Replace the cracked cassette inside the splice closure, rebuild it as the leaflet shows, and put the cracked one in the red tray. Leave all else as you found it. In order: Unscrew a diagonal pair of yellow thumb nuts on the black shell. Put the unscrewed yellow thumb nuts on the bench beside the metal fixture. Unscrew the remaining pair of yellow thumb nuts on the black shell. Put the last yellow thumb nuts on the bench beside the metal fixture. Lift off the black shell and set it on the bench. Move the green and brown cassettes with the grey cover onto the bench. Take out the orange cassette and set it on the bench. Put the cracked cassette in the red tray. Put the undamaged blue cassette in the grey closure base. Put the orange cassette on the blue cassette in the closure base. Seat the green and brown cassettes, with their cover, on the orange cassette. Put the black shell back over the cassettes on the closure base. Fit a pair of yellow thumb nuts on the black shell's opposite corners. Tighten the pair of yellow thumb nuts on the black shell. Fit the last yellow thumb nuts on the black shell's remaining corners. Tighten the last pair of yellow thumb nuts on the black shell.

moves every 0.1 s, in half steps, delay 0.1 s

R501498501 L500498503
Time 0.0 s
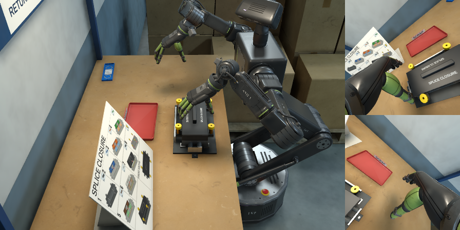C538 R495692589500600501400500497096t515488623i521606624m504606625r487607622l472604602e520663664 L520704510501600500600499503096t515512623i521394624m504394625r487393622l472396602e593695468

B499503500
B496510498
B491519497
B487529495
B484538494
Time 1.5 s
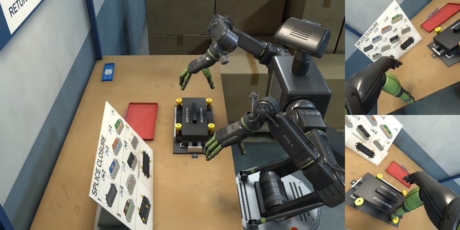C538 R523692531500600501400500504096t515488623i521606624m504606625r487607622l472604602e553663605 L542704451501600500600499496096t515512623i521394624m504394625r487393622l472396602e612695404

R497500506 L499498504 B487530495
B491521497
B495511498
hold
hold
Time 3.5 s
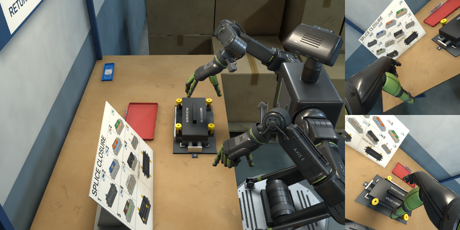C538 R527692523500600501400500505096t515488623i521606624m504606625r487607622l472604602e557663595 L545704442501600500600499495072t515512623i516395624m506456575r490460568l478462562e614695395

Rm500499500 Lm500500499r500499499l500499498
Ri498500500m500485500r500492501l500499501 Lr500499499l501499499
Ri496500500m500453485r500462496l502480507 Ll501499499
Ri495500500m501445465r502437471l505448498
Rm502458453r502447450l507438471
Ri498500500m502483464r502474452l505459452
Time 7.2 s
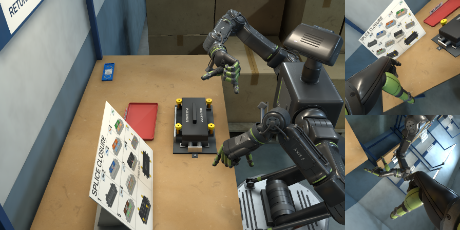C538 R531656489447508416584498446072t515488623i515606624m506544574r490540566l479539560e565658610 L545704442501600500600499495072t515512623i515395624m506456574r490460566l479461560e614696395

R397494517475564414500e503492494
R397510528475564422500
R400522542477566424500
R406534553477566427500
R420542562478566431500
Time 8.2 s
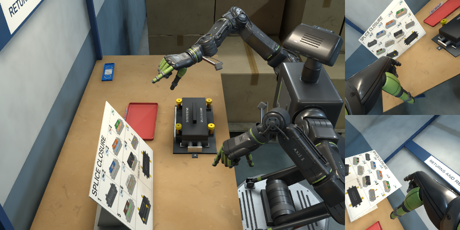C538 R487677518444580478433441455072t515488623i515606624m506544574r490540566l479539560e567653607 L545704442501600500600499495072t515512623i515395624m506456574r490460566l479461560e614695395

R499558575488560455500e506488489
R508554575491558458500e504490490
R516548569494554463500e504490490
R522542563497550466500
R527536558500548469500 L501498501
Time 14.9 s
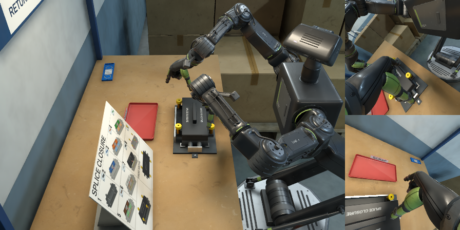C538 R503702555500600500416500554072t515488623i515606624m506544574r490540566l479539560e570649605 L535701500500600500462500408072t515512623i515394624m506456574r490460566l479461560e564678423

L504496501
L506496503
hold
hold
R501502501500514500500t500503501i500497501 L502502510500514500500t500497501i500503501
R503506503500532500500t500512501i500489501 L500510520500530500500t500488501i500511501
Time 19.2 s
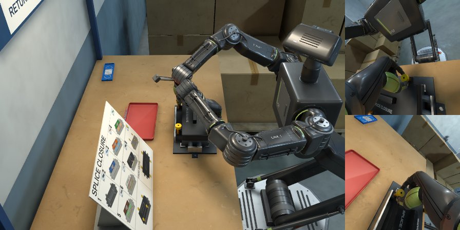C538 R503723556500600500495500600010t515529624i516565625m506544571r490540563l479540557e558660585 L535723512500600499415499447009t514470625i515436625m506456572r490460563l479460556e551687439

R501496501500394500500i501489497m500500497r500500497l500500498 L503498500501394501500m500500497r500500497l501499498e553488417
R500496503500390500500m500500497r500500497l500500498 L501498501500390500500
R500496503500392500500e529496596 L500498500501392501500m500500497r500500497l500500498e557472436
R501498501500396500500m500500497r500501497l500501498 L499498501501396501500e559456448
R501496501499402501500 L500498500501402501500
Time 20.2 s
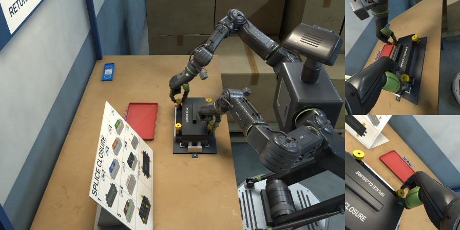C538 R504723556500600501404501471010t515530624i515565625m507544563r490541557l478541552e570667628 L535723512500600499572499431009t515470625i515436625m507456564r490459557l478459551e571667422

R500498500499416501500r500502499e489572531 L500496500503414500500e488444558
R500498500499414501500e479582519 L500498500500414500500r500498499
R501498501500412500500 L501498501500412500500
R503498500500412500500 L500496500500412500500
R503498497501406499500 L500496500500406500500e483456601
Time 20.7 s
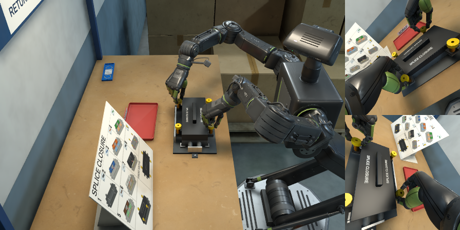C538 R503723557500600500447500415010t515530624i515565625m507545562r490543556l478541551e566682632 L535723512500600500600500496009t514470625i515437625m507455562r490457556l478459551e568655436

R503498497501396499500 L500498500500396500500
R504498499500390500500e448518413 L503498500500390500500e493464610
R503498497500388500500 L501498499500390497500
R504498499500418500500 L503496500499418499500
R504498499500462500500 L503496500499462499500
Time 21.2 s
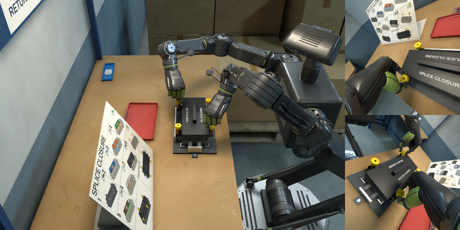C538 R503723556500600499547499411011t515529624i515565625m507545562r490543556l478541551e552689609 L535723512500600500554501584010t513470624i515437625m507455562r490457556l478459551e564646466

R504498499 Lt505483495
hold
Rt501513497i502489497 Lt505484496i502513496
R504498499503504500500t501506499i501495499 L503498500500504500500t502493498i501506498
R504498499503510500500t500499500i500501500 L503498500500510500500t499500500i500499500
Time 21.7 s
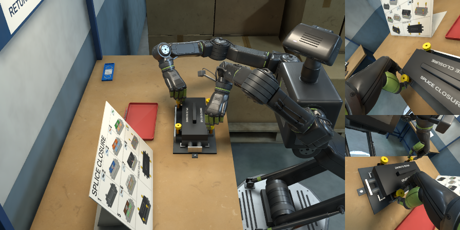C538 R503723556500600499554499416011t514529624i515565625m507545562r490543556l478541551e551689608 L535723512500600499547501588010t514470625i515436625m507455562r490457556l478459551e564646466

R501498499503538500500t500498500i500503500e515494539 L501498499500538500500t499503500i500498500e507496476
R501500499503578500500t501498500i500503500 L500498500499578499500t499505500i500496500
R501498501501604501500 L503498500499602499500i500496500
R501498501501612501500t501498500m500499503r500499502l500499502e555478590 L504498499500610500500t500503500i500498500e516524395
R501496499500606503500t500498500m500499507r500497503l500499504e553456566 L503498497500606500500t501502500i500499500m500501504r500502504l500500502
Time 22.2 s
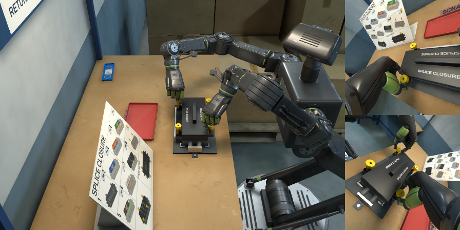C538 R503723557501600501496501400015t515526625i515568625m507545563r490543556l478541551e560687626 L535723512500600498589500545017t513475625i515431625m507455562r490457556l478459551e567648449

R503496497499598501500m500499507r500498506l500499503 L501498499500596500500t501501500m500501506l500501503
R501498499499592501500m500500505l500500503e537444522 L501500499500588500500t502500500m500500506r500502507l501502506
R500498500499588501500i500501500r500500504l500500502 L501500499501586499500m500500504r500500504e519554418
R501498501499586501500m500500502r500500504 L501498499501586499500r500500504l500500503
R501496499500584503500m500500502r500499503l501500502 L501498499500584500500m500500502r500500502l500500502
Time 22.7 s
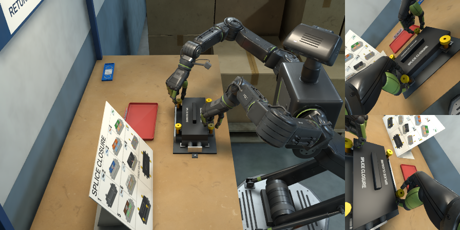C538 R503723557501600501420501440017t515524625i515569625m507544570r490541563l478540556e569672630 L535723512500600499591499460018t515476625i515431625m507456569r490459563l479461557e571662426

R501498499501584501500m500500502r500500502 L501500499500582500500m500500502r500500502l500500502
R501498499500584500500m500500502r500500501 L500498500501582499500m500500502r500500502e491564469
R500498500499584501500m500500502r500500501l500500501 L500498500501584499500m500500502e474584480
R501498501499586501500 L503500500500586500500m500500502r500501501e460596498
R503498500500592500500l500499501e479468415 L503500500499592499500m500500502e453586516
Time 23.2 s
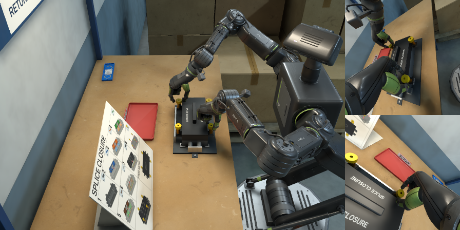C538 R503723557500600500401500514017t515524625i515569625m507543573r490540566l478540558e566660617 L535723512500600499536499407018t515476625i515431625m507456572r490459566l478460559e567682419

R503496500500598500500 L503500500499598499500
R503496500500604500500 L503498503500604500500m499500501
R504500501499608499500l501500501e472502400 L503498503500608500500
R506500500500598497500 L503498503500596500500
R504498499501556499500 L503498503500556500500m500500501
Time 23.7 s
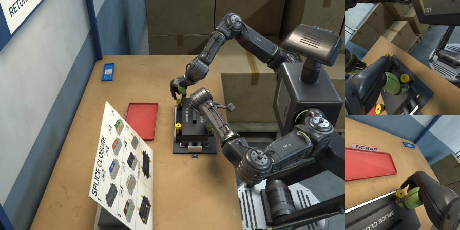C538 R503723557499600500453500588017t515524625i515569625m507543574r490540566l479539559e560658592 L535723512500600499446500416018t515476625i515431625m506456574r490460566l478460559e553692433

hold
R504498501500502500500 L503498503499502501500
R504498501
hold
L500498500
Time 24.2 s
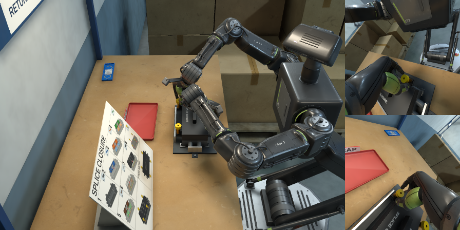C538 R503723557500600501468499595017t515524625i515569625m507543574r490540566l479539560e559659590 L535723512500600499433500426017t515476625i515431625m506457574r490460566l478460559e552693435

hold
hold
L500498500
hold
hold
R501498501499498499500t500503500i500499500 L504498501500498500500t500497500i500502500
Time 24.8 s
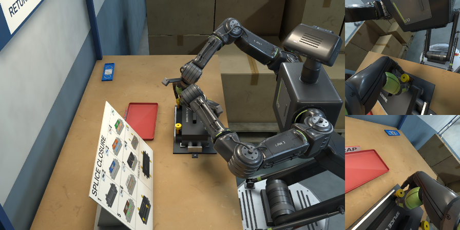C538 R503723556500600501467499595017t515524625i515569625m507543574r490540566l479539560e559659590 L535723512500600499433499426017t515476625i515431625m506457574r490460566l478460559e552693435

R500498503499496499500t500506500i500490501 L504498501500496500500t500494500i500505500
R501498504499490501500 L504498501500490500500
R503498503499478501500t500505500i500494500 L504498501500478500500t500495500i500505500
R501498501500444500500t500504499i500495498 L501498501500444500500t500499500i500501500e528486460
R501498501500410500500t500510497i502490496m500500498r500500498l500500498 L501498501499410501500t501494498i500506498m500500499r500500499
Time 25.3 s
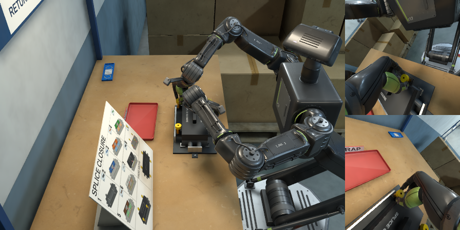C538 R503723557500600500454500589011t515528625i515564627m507543574r490540566l479539560e561658596 L535723512500600499445500417011t514472625i515435626m506457574r490460566l478460559e555691430

R503498500500396500500t501515495i503485495m500500497r500500497e526498593 L503498500499396501500t502488496i501511496m500500497r500500497l500500498
R501498501500396500500t501516495i503485495m500500497l500500497 L501498501501396501500t502486495i502515495l501500497
R501496501499402501500t500515496m500500497r500500497e526520590 L501496501501402501500t502487496m500500497r500500497e543456464
R501496501499410501500m500500497r500500497l501500498 L501496501501408501500m500500497r500500497l501499498
R501496501499412501500m500500497r500500497l501501498 L501496501501412501500m500500497r500500497l501500498
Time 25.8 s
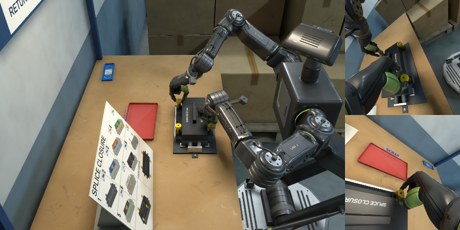C538 R503723557501600500401500516009t516529624i516563626m507544570r490540562l479540557e567662620 L535723512501600498534498406009t514470624i515436625m506456571r490460563l479460556e567682419

R501498501499412499500 L500496500501412501500m500500497r500500497l500500498
R501498501499414499500m500500497r500500497l500500498e509544548 L501496501501412501500e495450528
R501498501497414500500 L501496501501414501500m500500497r500499497l500500498
R501498501499416501500i502484495m500500497r500501497l500500498e488566524 L501496501501416501500
R501498501500416500500e476578510 L501496501500414500500t502486496i502513496m500500497l500499498
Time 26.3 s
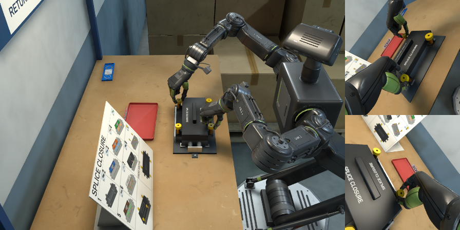C538 R503723556500600500421500439009t515529624i516563626m507544566r490540559l479540554e568676632 L535723512500600499591499460009t515470624i515436625m506456567r490460558l479460553e565670427

R501498501499412499500m500501498l500501498 L501496501500410500500
R501498501499408499500 L501496501500408500500m500499498r499499499l500499499e478442591
R501498501499402499500m500501498r499501499 L501496501500402500500e484442599
R503498500499394499500 L501496501500394500500e484452605
R503498500499390499500 L501496501499390499500m500500499r500499499l500499499e498450608
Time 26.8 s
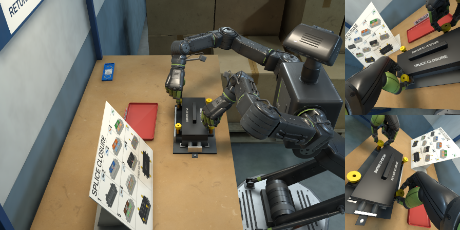C538 R503723557500600500495500400009t516530624i516564626m507545563r490541557l478541551e558688623 L535723512500600500590500544010t514470624i515436625m506455564r490459557l478459552e560656451

R503498500501394499500r500502499l500501499 L503496500499394499500e515446599
R503498500501430499500 L503496500500432500500
L503496500500474500500
hold
R503498500500500500500
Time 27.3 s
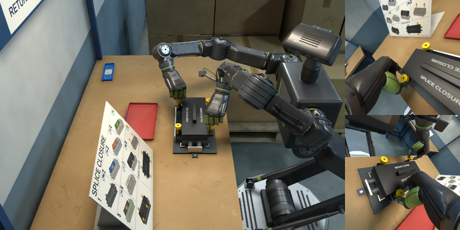C538 R503723556500600499554499416009t515530624i516564626m507545562r490543556l478542551e551689607 L535723511500600499548501588010t514470624i515436625m506455563r490458556l478458551e561649465

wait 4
R503498497 L503494500
hold
hold
R504498499501506501500t501511497i501487496 L501496499500506500500t503489497i501510497r500499500
R503498500501518501500t500504499i500495499 L501496499500518500500t501496499i500504499e507494490
R501498499500554500500t500499500i500501500 L501496499500554500500t500501500i500499500r500501500
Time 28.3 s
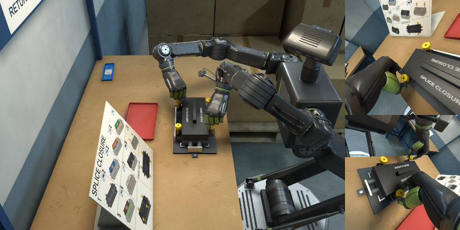C538 R503723556500600500551500414010t515529624i516563626m507545562r490543556l478542550e552689610 L535723512500600499551501586010t515470624i515436625m506455563r490457556l478458551e562649464

R500498500500590500500t500497500i500503500 L501496499500590500500t499503500i500497500r500501500
R500498500500606500500t500496500i500505500e548490591 L501496499500606500500t499503500
R501498499500606500500t501495500i500506500m500499505r500499502l500499501 L503498500500606500500i500498500
R501496499499600501500t501498500i500504499m500499506r500498506l501498505e549456556 L501500499500598500500e520538402
R501496499499594501500i500501499m499500507r500498504l500498504 L501500499500592500500t499501500m500501504r500501502l500501501
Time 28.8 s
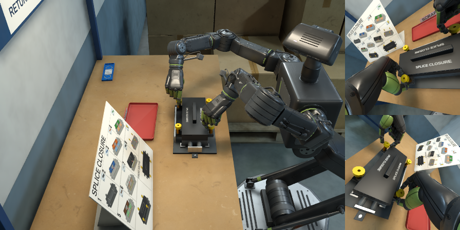C538 R503723556501600501469501405018t515524625i516570626m507544565r490543557l478541551e564684630 L535722512500600499598500518015t515474624i515433625m506455563r490458556l478458551e566655440

R503496500499590501500i499499500m499500506r500497504l501498506e533444518 L501498499500588500500t500501500i500499500m500501506r500501506l501502505
R501498499499586501500m500500505r500498504 L501500499501586499500m500500506r500501505l500501504
R501498499499586501500m500499504l501500504 L501500499500586497500m500500504l501502504
R501498499499586499500m500500502l500500502e503446469 L501500499499584499500t500501500m500499504r500500502l501502503e515550450
R500496500500586500500r500500502 L503500500501584499500m500500502r500500502l501501504
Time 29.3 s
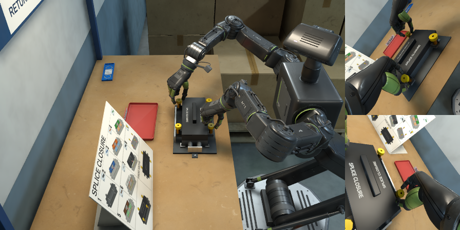C538 R503723556500600500413500451018t515524624i515570626m506543573r490539564l479539558e569673630 L535723512501600498585498447016t515475624i515431625m506456569r490459561l478460555e570667424

R501496501500586500500m500500501r500501501 L501498501501586499500m500500502r500500502e490564476
R503498500500590500500m500500501r500501501 L500498500501588499500m500500502r500500502e470584490
R501498499500592500500r500501501 L501500501500590500500r500500502e455596509
R501498499500598500500 L503500500500598500500m500500502r500500502e448584530
R503498500500606500500 L503500500499608499500
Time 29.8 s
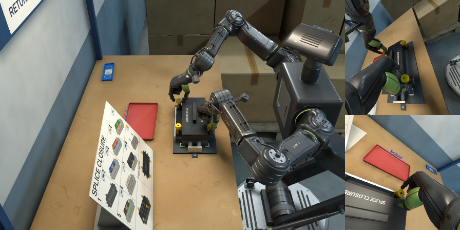C538 R503723556500600500405500531017t515524624i515570626m506543574r490540565l478539559e565661615 L535722512500600498519498402017t515475624i515431625m507456573r490460565l479461559e565686420

R504498501501612499500e471498396 L504498501500610497500
R504500501500608497500 L503498503501608499500
R506500500500574497500 L503498503500574500500
R506500500500530497500 L503498503499530501500
R506498500500506500500
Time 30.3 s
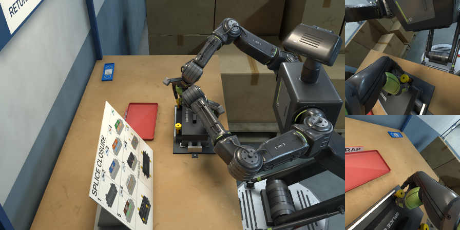C538 R503723557500600500466500594017t515524624i515570626m506543574r490540566l478539559e558661592 L535723512501600500434500425017t515475624i515431625m507457574r490460566l479461559e552695435

hold
hold
hold
hold
R501498501
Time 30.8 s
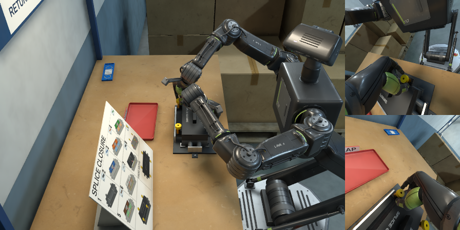C538 R503723556500600500469500595017t515524624i515570626m506543574r490540566l478539559e558661591 L535723512500600499432500427017t515475624i515431625m507457574r490460566l479461559e552695436

R500498503 L501500504
hold
L501500501
hold
hold
R504498501500498500500t500505500i500493500 L501498501500498500500t500491500i500508500
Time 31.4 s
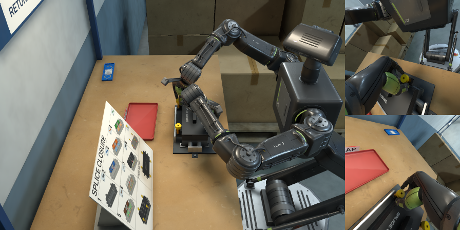C538 R503723557500600500468500595017t515524624i515570626m506543574r490540566l478539559e558661591 L535723512500600499432499427017t515475624i515431625m507457574r490460566l479461559e551695436

R504496501500496500500 L500498500500496500500t500497500i500502500
R504496501500490500500t500505500i501493500 L501498501500490500500t501492498i501507498m500500498r500500498l500500499
R503498503500478500500t500505500i501497499 L501498501500478500500t500498499i500503499m499500500r500501500l500500501
R501498501500444500500t500503499i501493498e516486544 L501498501500444500500t501493499i501508499m500500499r500500499l500500499e528488457
R501498501500410500500t500509497i501488496m500500497r500500498l501501498 L501496501499410501500t502488497i502512497m500500497r500500497l501500497
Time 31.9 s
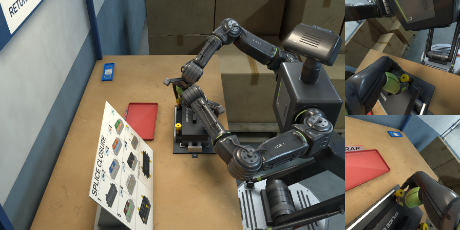C538 R503723557500600500455500589010t515528625i515564626m506543574r490540566l478539559e560659596 L535723512501600499443500418010t514471624i515435625m506456573r490460565l479461559e554694431

R501498501499396501500t500514496i502483495r500500497 L503496500500396503500t502486496i502514496l501500497
R501498501499396501500m500500497l501501497e528512594 L501498501501394501500m500500497r500500497l501499497e550470446
R503498500500400500500t500514496m500500497r500500497 L501498501501400501500m500500497r500500497l500500498e545454460
R503498500500406500500m500500497r500500497l500500498 L501496501501406501500m500500497l500500498
R503498500499408499500m500500497r500500497l500500498 L500496500501408501500m500500497r500500497l500500498
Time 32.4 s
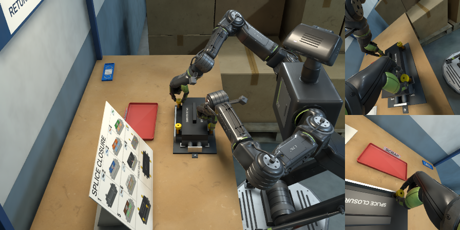C538 R503723556500600501401500516009t516529624i515563626m506544570r490540562l479540556e567663620 L535723512500600498533498406009t514470624i516436625m507456568r490460561l479460555e566685419

R501498501499408499500 L500498500501408501500
R501498501497410500500m500500497r500501497l500501498e512546548 L501498501500410500500t503486496m500500497r500499498l500499498e490452530
R503498500497412500500 L501496501500412500500
R503498500499416499500 L501496501500412500500
R501498501500414500500t501513496m500500497r500501498l500501498 L501496501500412500500m500499498r499499499l500499499
